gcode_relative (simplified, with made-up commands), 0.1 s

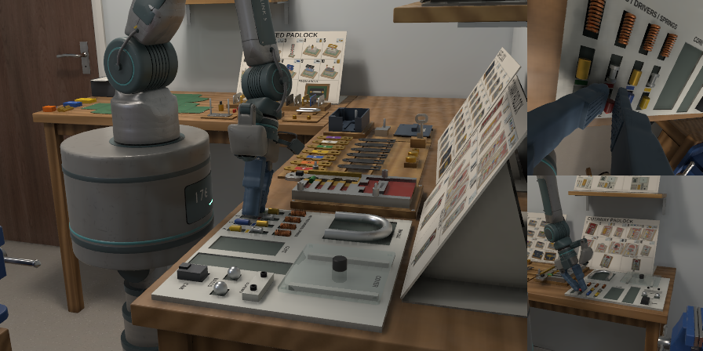R 360 -200 27, 0 -43 -90, 0 -90 43, 10. Base. Camera 748 -1232 423, -32 90 -29, 95 32 -3

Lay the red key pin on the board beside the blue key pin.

G91 G1 X0.1 Y-0.4 Z-1.5 A0.0 B0.0 C0.0 S8.1
